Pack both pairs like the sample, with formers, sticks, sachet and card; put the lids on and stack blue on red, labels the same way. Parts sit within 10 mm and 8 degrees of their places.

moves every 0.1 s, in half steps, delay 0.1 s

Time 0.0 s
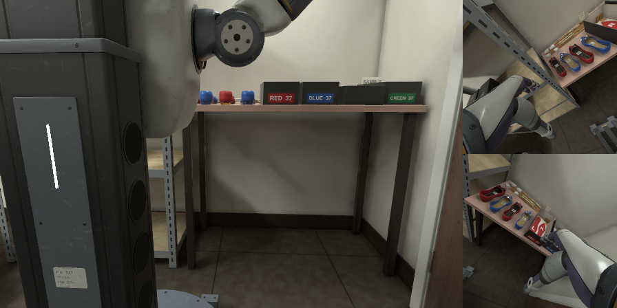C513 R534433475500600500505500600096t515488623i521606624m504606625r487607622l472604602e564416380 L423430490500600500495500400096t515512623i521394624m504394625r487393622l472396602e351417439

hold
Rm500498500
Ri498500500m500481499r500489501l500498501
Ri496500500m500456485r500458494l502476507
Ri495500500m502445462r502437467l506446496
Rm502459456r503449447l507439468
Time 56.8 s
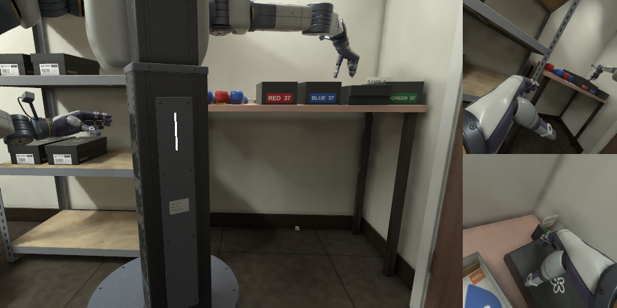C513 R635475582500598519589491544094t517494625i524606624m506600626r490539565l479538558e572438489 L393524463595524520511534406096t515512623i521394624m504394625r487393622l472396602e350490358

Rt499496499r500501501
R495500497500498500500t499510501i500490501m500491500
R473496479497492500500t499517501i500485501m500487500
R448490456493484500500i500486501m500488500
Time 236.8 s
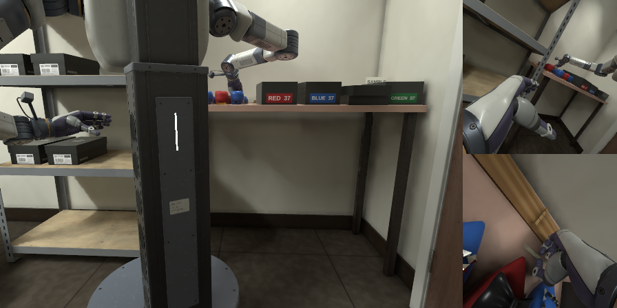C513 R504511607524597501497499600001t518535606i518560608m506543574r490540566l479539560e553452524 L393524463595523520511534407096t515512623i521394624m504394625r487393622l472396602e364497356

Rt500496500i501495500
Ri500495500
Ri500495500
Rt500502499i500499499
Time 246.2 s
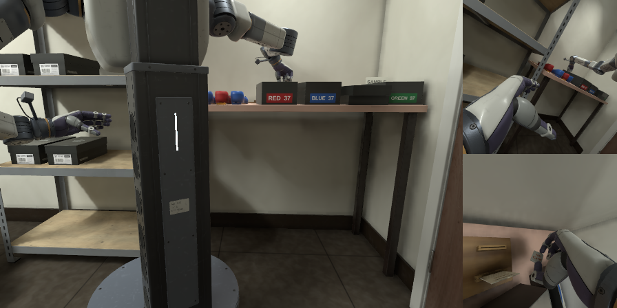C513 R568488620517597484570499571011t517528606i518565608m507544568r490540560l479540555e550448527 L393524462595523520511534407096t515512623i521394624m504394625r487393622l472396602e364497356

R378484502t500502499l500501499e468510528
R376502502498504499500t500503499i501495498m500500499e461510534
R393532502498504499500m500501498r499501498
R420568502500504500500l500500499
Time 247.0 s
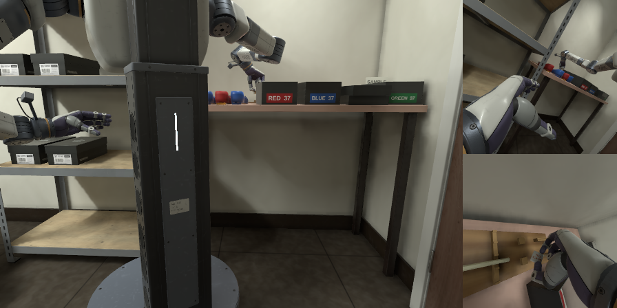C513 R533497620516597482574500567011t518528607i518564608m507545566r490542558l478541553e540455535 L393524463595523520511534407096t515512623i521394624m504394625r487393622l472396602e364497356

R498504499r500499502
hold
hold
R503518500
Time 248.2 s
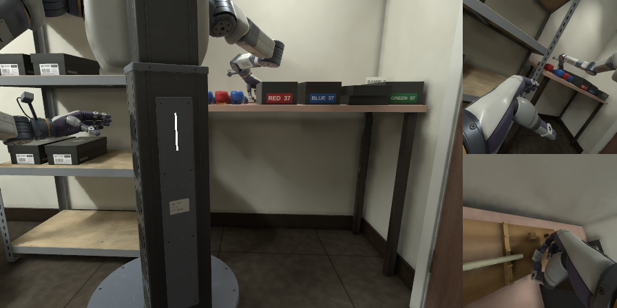C513 R532507620516597482574500567011t518528607i517564608m507544567r490541560l479541554e539458535 L393524462595523520511534407096t515512623i521394624m504394625r487393622l472396602e364497356

Rt499501499i500498499
Rt501500500i500499500
Rt500498500i499502500
Rt500495501i499504500
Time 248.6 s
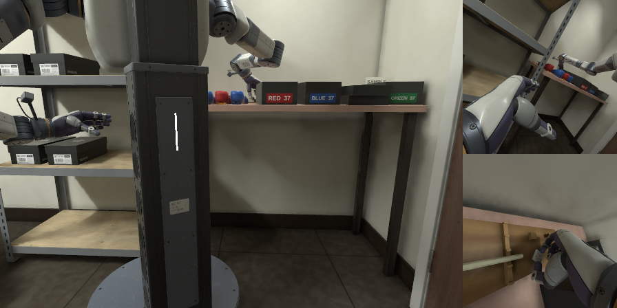C513 R532507620516597482574500567011t517528606i517565608m507544567r490541560l479541554e539458535 L393524463595523520511534407096t515512623i521394624m504394625r487393622l472396602e364497356

Rt499492501i499507500m500500502r500500502l500499501
Rt499495500m500500504l500499502
Rt500498499m500500505l500498503
Rt500501499m500500504r500500502
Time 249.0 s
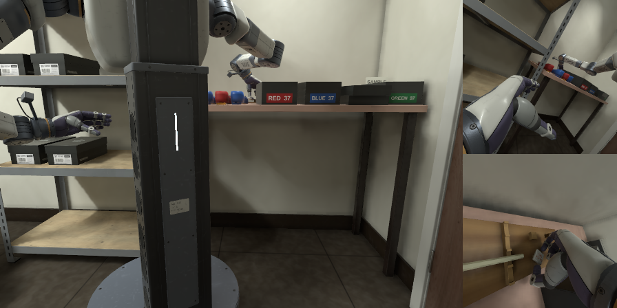C513 R532507620516597482574500567021t517521607i517572608m507544570r490541562l478540556e539458535 L393524463595523520511534407096t515512623i521394624m504394625r487393622l472396602e364497356

R500490500m500500503r500500502l501499502
R500474500r500500502l501500502
R500462500r500500502
R500464500
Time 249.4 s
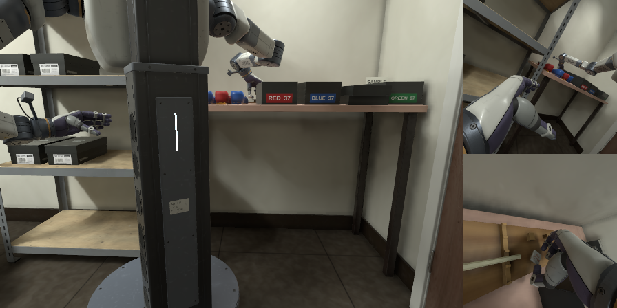C513 R532504620516597482574500567021t517522606i517572608m507543574r490541564l479539559e540458535 L393524463595523520511534407096t515512623i521394624m504394625r487393622l472396602e364497356

R500474500r500500501
Rr500499501
hold
hold
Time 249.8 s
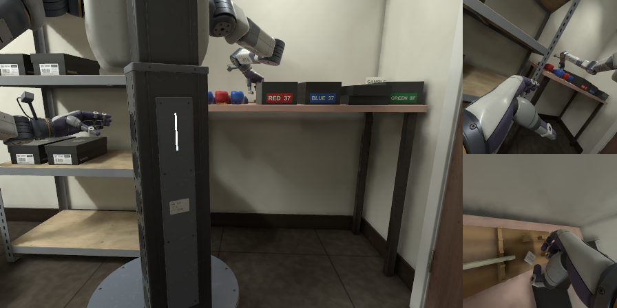C513 R532500620516597482574500567020t517522606i517572608m507543574r490540566l479539559e540456535 L393524463595523520511534407096t515512623i521394624m504394625r487393622l472396602e364497356

hold
Rt500498504i499503505
Rt501489513i498513514
Rt501477517i498526516
Rt501470512i500528509
Rt499477504
Rt497488500i501507499
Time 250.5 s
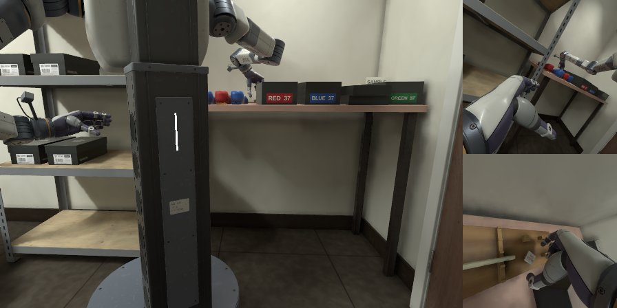C513 R532500620516597482574500567056t518501624i514599625m507543574r490540566l479539559e540456535 L393524463595523520511534407096t515512623i521394624m504394625r487393622l472396602e364497356

Rt497495499
hold
Rt500509501i500495501
R499498502498496499500t500512501i500488501
R495496504497492500500t500513501i500488501
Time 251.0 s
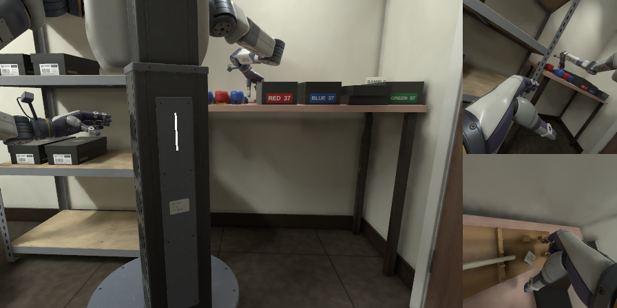C513 R532500620516597482574500567064t515493624i515601625m507543574r490540566l479539559e540456535 L393524463595523520511534407096t515512623i521394624m504394625r487393622l472396602e364497356

R492496504496490502500t500512500i500491500
R492498504495488504500t500513500i500490500
R492498504495486504500t500512500i500489500
R489496505493484503500t500512500i500490500
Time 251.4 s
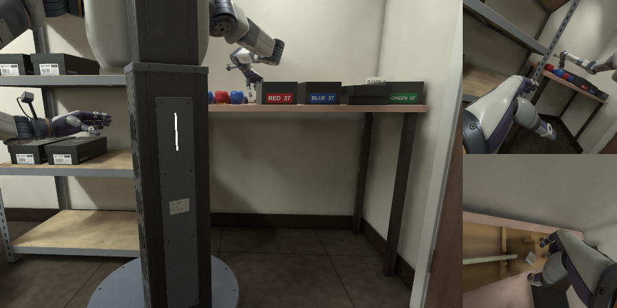C513 R531499621516597480569503573041t515509624i515587626m507543574r490540566l479539559e539456535 L393524463595523520511534407096t515512623i521394624m504394625r487393622l472396602e364497356

R488494506493484503500t500511500i500489500
R485494507493482503500t500509500i500488500
R485494507493480503500t500508500i500487500
R485494507490478503500t500509500i500487500
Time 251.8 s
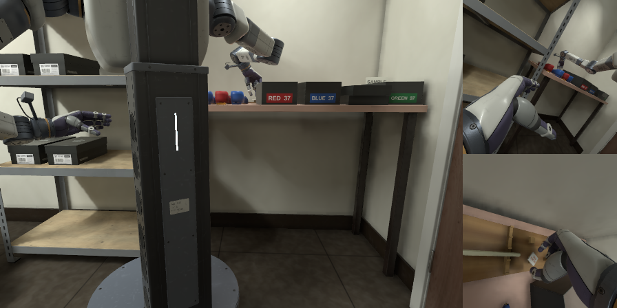C513 R528498622517596478559508580022t515521625i515572626m507543574r490540566l479539559e539456536 L393524463595523520511534407096t515512623i521394624m504394625r487393622l472396602e364497356

R485494507490480503500t500510500i500493500
R485496507492480501500t500501500i500496499
R485496507492480501500t501510497i502486496m500500499r500500499l500501499
R485494507490480500500t500503500i500498500m499500500r500501500l500500501
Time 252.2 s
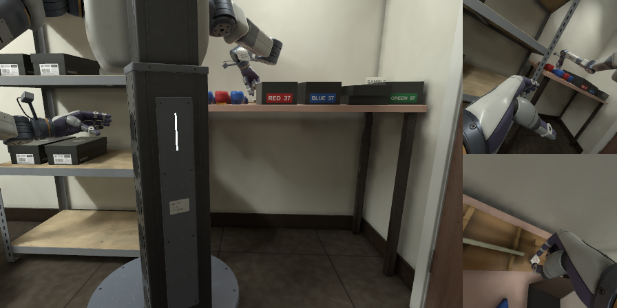C513 R525497623519595474547514587009t515529625i515562625m507544574r490540566l479539559e537455537 L393524463595523520511534407096t515512623i521394624m504394625r487393622l472396602e364497356

R485494507490480500500t501509498i501492498m500500499r500500499l500501500
R485494507491480499500t502517494i503486494m500500497r500500497l500501498
R485494507493480500500t499498501i499504501m500500501r500500501l500500501
R485494507493480500500t499494502l500499501
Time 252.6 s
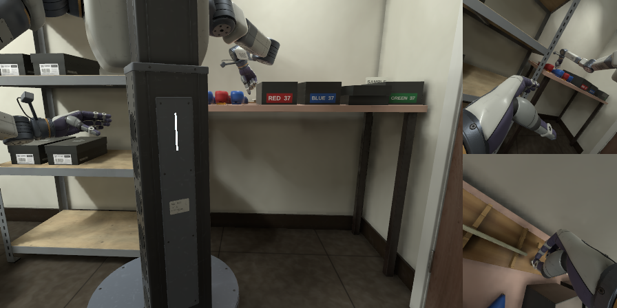C513 R522495624523593471534520592000t516540622i518551622m506544572r490540564l479540558e535455539 L393524463595523520511534407096t515512623i521394624m504394625r487393622l472396602e364497356

R485496507491480499500r500500502l500500501
R487496505491482499500
R489496505493486500500l501500500
R490496503496488499500i500501500
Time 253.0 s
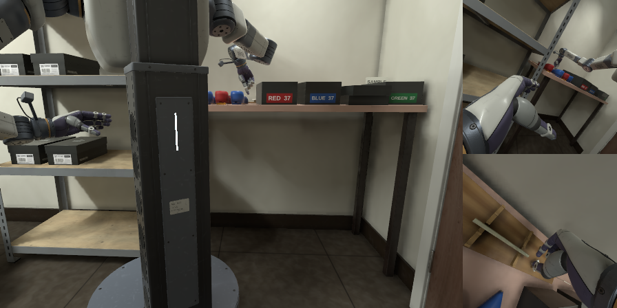C513 R520494625528591469522525594003t515533624i516560625m506544575r490540566l478540559e532455541 L393524463595523520511534407096t515512623i521394624m504394625r487393622l472396602e364497356

R492496504496488499500
R492498504496490499500
R493498503496492499500
R494498501
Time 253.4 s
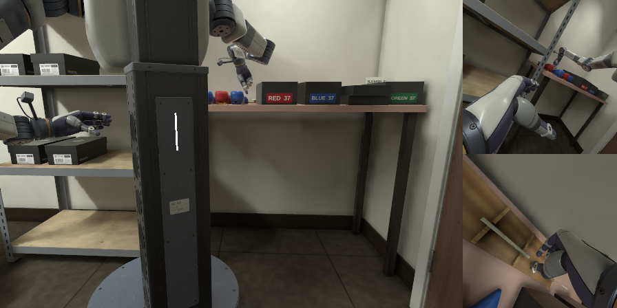C513 R518494626530590468515528595004t515533624i516561625m506544575r490540566l479539559e530454542 L393524463595523520511534407096t515512623i521394624m504394625r487393622l472396602e364497356

hold
R500500500500498500500
hold
hold
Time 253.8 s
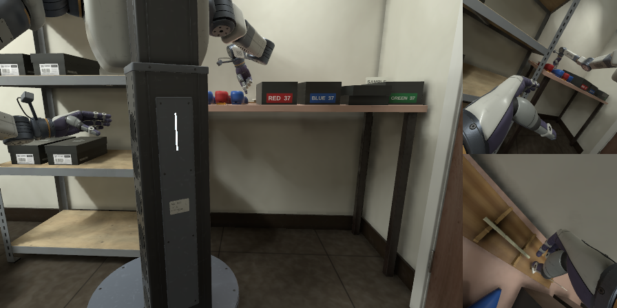C513 R518493626531590468513529595004t515533624i516561625m506544575r490540566l479539559e529454542 L393524463595523520511534407096t515512623i521394624m504394625r487393622l472396602e364497356

hold
R500526500500504500500e499502502
R501550498500508500500e500512497
R503556500e498514499
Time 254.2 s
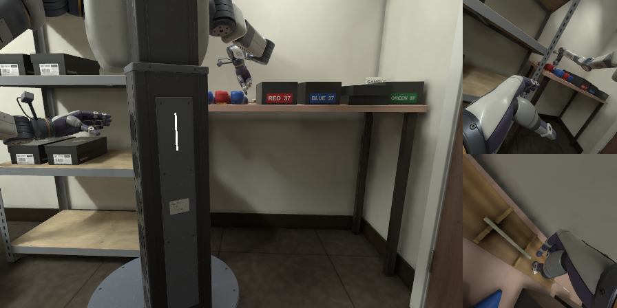C513 R518496626531590468515529595004t515533624i516561625m506544575r490540566l479539559e530454542 L393524462595523520511534407096t515512623i521394624m504394625r487393622l472396602e364497356

R502540501
R500520500
hold
hold
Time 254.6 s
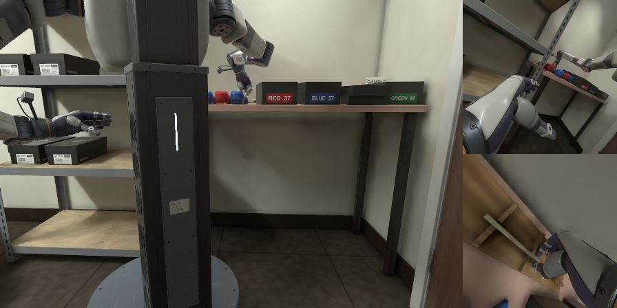C513 R518504626530590467516529594004t515533624i516561625m506544575r490540566l479539559e529457542 L393524463595523520511534407096t515512623i521394624m504394625r487393622l472396602e364497356

R500500500
hold
Rt500504500i500495500
hold
Rt500504500i501495500
Rt500504500i501495500
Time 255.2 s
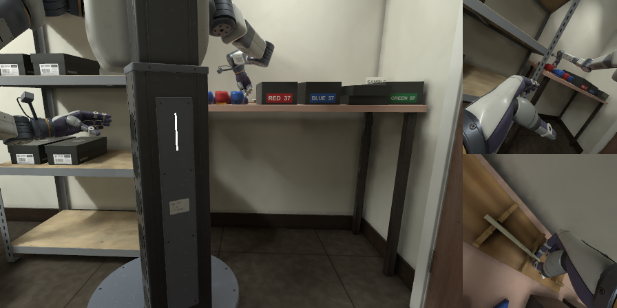C513 R518504626530590467516529594000t515536624i516557626m506544575r490540566l479539559e529457542 L393524463595523520511534407096t515512623i521394624m504394625r487393622l472396602e364497356

Rt500501499i500497499
Rt501505498i501493497m500500498r500500499l500500499
Rt501510497i502490496m500500497r500500497l500500497
Rt501510497i502492497m500500497
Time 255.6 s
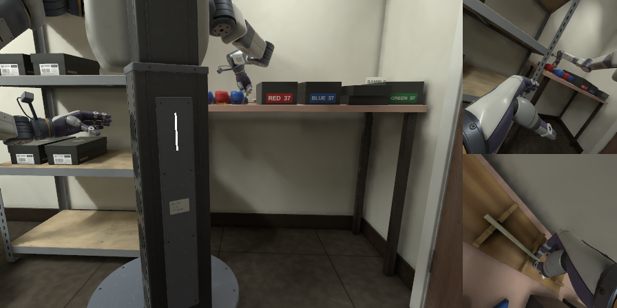C513 R518504626530590467516529594000t515536624i516554625m506544574r490540566l479539559e529457542 L393524463595523520511534407096t515512623i521394624m504394625r487393622l472396602e364497356

R499488494500498500500i501492497m500500497r500500497l501500497
R497466483502490504500m500500497r500500497l501501498
R493452461506474509500m500500497l501501498
R491454433508454516500m500500497r500500497l500500498
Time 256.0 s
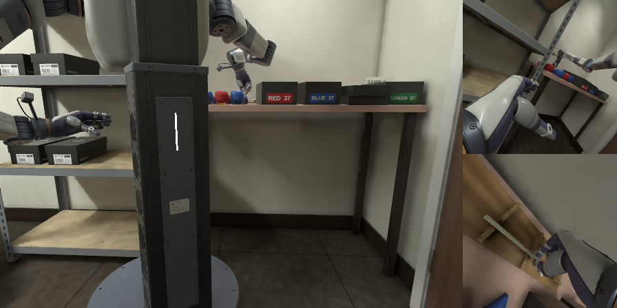C513 R517500624530590469512528595000t515537624i516555625m506544570r490540562l479540555e532456541 L393524463595523520511534407096t515512623i521394624m504394625r487393622l472396602e364497356

R488462410511442520500
R486466402508436523500m500500497r500501497l500500498
R483470400504436525500
R482474401503436527500m500500497r500501498l500501498
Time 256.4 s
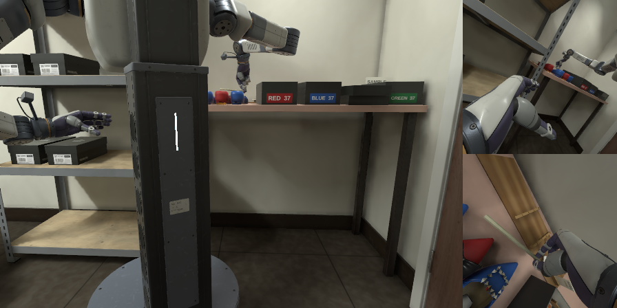C513 R515492607527595487470521593000t515537624i516555625m506544566r490540559l479540553e552448525 L393524463595523520511534407096t515512623i521394624m504394625r487393622l472396602e364497356

R483482402500436527500
R486490402498436528500m500501497r499501498l500501499e543424415
R487498405495438528500e530444426
R487504405492436529500e522468442
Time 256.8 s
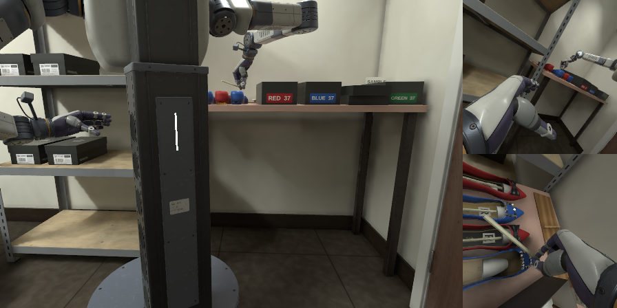C513 R511489588514599496430512571000t515537624i516555625m506545563r490541557l478541551e565432507 L393524462595523520511534407096t515512623i521394624m504394625r487393622l472396602e364497356

R487510405490436527500r500502499l500501499
R486514406487438525500
R488518420488446521500
R490518439488458516500
